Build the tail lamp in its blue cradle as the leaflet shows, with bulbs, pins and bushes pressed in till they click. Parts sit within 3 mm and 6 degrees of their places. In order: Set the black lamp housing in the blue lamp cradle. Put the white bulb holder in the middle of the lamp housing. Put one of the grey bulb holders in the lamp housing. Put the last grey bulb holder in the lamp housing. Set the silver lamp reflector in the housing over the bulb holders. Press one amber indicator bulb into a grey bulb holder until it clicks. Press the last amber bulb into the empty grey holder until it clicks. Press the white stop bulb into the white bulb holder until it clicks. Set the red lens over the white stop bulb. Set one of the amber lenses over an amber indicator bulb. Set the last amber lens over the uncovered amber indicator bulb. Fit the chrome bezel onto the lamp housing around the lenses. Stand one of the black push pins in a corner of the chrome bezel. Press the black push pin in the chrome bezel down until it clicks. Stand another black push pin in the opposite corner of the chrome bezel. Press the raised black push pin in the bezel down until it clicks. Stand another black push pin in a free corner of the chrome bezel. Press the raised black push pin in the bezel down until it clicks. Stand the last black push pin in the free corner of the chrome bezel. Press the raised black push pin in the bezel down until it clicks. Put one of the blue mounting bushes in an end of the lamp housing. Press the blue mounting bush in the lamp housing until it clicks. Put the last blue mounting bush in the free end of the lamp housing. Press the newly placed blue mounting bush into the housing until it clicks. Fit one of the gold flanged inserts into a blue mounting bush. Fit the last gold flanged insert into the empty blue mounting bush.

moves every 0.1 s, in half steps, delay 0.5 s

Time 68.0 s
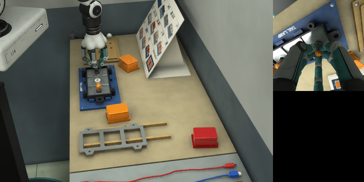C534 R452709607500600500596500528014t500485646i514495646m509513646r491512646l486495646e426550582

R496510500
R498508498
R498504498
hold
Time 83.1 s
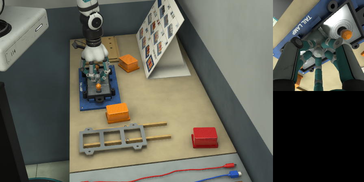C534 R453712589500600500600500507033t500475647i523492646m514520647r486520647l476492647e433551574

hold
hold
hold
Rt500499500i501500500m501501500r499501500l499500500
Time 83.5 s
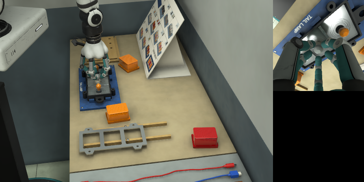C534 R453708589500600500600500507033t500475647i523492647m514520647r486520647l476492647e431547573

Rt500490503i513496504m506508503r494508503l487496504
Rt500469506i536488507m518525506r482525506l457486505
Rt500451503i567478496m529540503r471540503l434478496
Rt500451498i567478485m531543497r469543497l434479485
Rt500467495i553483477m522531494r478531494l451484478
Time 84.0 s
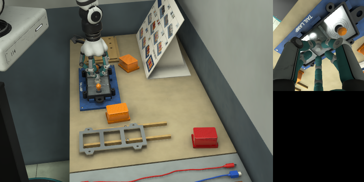C534 R453706589500600500600500507033t500475647i523492647m514520647r486520647l476492647e430546572

Rt500482495
Ri514495489l488496490
Ri506498495r498502499l494498494
Rm501501499
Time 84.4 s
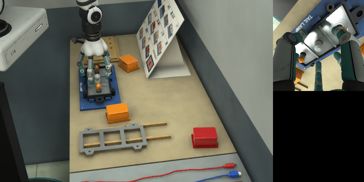C534 R453706589500600500600500507108t500436653i572477652m536550653r464550653l426476651e430546572

R500498496t500503500m500499500r500499500
R511492487t500507500m497496500r503496500
R526486473t500510500m495493500r505493500
R545484456t500510499m494492499r506492499
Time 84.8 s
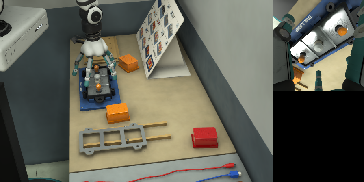C534 R453706589500600500600500507158t500410647i611464631m552572647r448572647l390464632e430546572

R561488441t500509499m494492499r506492499
R572492430500502500500t500507500m494492500r506492500
R576494428t500505500m494492500r506492500
R574494428t500505500m494491500r506491500
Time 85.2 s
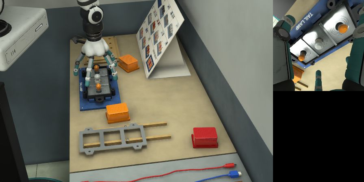C534 R455706587500600500600500507155t500415647i613463629m550570647r449569647l387463629e430546571

R574496428498502498500t500506500m493491500r507491500
R574498426t500507500m493491500r507491500
R574498426500502498500t500508500m497496500r503496500
R574496426500504500500t500508500m497496500r503496500
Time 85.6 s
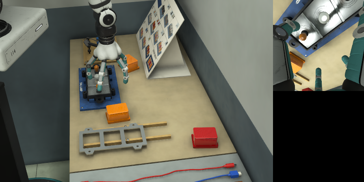C534 R472703573500600501600500506128t500427647i613463629m542558647r458558647l387463629e437546558

R576496428t500508500m498497500
R576498428t500500501m498496500r503496500l500500501
R576498428498502498500t500512499i498501502m491488498r509488498l502501502
R574498428t500502500i500500499m500499500r500499500l500500501
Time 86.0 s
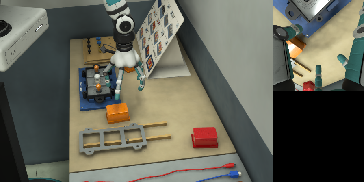C534 R487703559500600500600500505107t500434646i613463629m535549647r465548647l387463629e442548550

R574498428500502498500t500510499i499500501m497496500r503496500l502500502
R574498428500504500500t500497501i501499499m504505501r496506501l499499499
R576498426t500497500i501500499m503504500r497504500
R576498428498502498500
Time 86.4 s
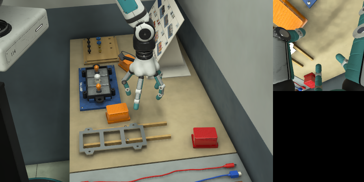C534 R504703544500600501600500503097t500441647i613463629m533545647r468545647l387463629e448554541

R574500428l498500498
R574502428500502498500i503499497
R574506428
R572510432i504499496l497499497
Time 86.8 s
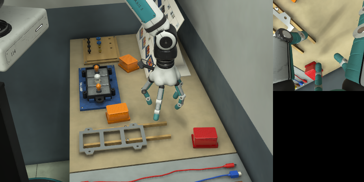C534 R521703528499600501600501501089t500447647i613463629m531542647r469543647l388463630e453562532

R564514437498502498500i503499497
R545518454
R526520473
R511512489
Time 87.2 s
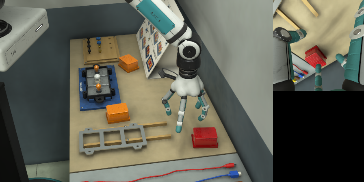C534 R540704511500600501600500500096t500444646i611464631m533545646r467545647l389464631e460579522

hold
R498498498
hold
R496502498
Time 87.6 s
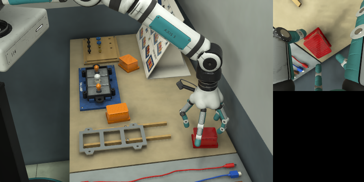C534 R550707502500600500600500499096t500444646i611464631m533545646r467545647l389464631e463592518

R496512500
R498524500
R498528498
R496524498
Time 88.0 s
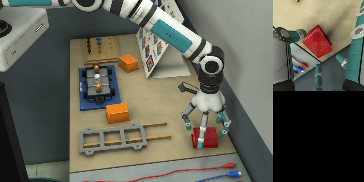C534 R551709501500600500600500499096t500444646i611464631m533545646r467545647l389464630e463596518

R496512498500500500500
hold
hold
R498498500
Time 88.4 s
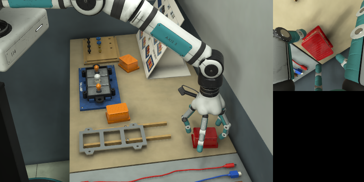C534 R551713501500600500600500499096t500444646i611464631m533545646r467545647l388464630e464599518

hold
Rt500507500m497496500r503496500
Rt500504501m499498501r501498501
Rt500503501m499498501r501498501
Rt500503501m499498501r501498501
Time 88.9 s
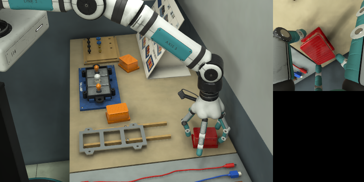C534 R551715500500600500600500499096t500444646i611464631m533545646r467545647l388464630e464602518

Rt500505501r502498501
Rt500505501m498498501r502498501
Rt500506501m498498501r502497501
Rt500506500m498497500r502497500
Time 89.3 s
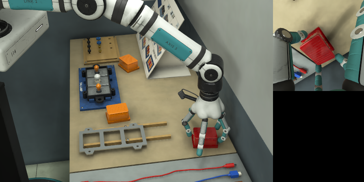C534 R551715501500600500600500499090t500448647i611464631m531543647r469543647l388464630e464602518

Rt500507499m497497500r503496500
Rt500508499m497496500r503495500
Rr503495499
hold
